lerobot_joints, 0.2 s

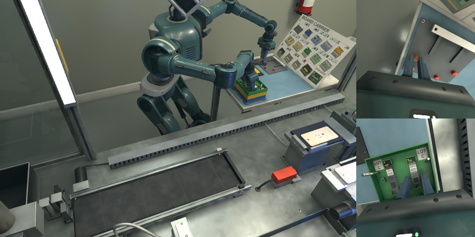R joints 94 9 -102 99 -104 64 51, 429 87 52, 24 24 -94, 70 -71 0, 28. L joints 94 79 -109 87 92 -74 -118, 417 513 4, 0 -1 -100, 82 -57 1, 13. Torso joints 345. Base. Camera 555 -1099 894, -31 65 -69, 90 43 -1
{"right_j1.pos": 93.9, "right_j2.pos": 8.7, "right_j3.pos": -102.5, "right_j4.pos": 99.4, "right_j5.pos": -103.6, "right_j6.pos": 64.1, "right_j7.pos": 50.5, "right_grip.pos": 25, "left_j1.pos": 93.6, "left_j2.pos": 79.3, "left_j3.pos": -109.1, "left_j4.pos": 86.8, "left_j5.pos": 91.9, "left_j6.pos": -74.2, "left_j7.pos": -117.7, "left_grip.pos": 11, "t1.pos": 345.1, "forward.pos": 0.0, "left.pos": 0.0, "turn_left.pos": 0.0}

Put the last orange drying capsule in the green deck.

{"right_j1.pos": 95.0, "right_j2.pos": 8.9, "right_j3.pos": -101.4, "right_j4.pos": 99.7, "right_j5.pos": -102.3, "right_j6.pos": 65.1, "right_j7.pos": 50.1, "right_grip.pos": 31, "left_j1.pos": 96.1, "left_j2.pos": 80.3, "left_j3.pos": -107.0, "left_j4.pos": 90.2, "left_j5.pos": 91.3, "left_j6.pos": -78.6, "left_j7.pos": -115.1, "left_grip.pos": 7, "t1.pos": 345.2, "forward.pos": -0.2, "left.pos": 0.0, "turn_left.pos": 0.0}
